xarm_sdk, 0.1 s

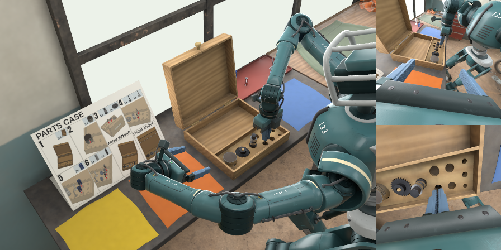R 315 -58 864, -1 -1 -100, -40 -92 1, 4. L 469 245 981, -38 -85 -37, -91 41 0, 110. Base. Camera 99 956 1907, 34 -63 -69, -90 -43 -5
right.set_servo_cartesian([314.8, -58.1, 863.5, 179.2, 0.2, -23.4])
right.set_gripper_position(30)
left.set_servo_cartesian([469.4, 245.3, 981.1, -179.7, -68.1, -114.3])
left.set_gripper_position(850)
base.move(0.0, 0.0, 0.0)

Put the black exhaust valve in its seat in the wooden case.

right.set_gripper_position(0)
base.move(-0.1, -0.1, 0.0)
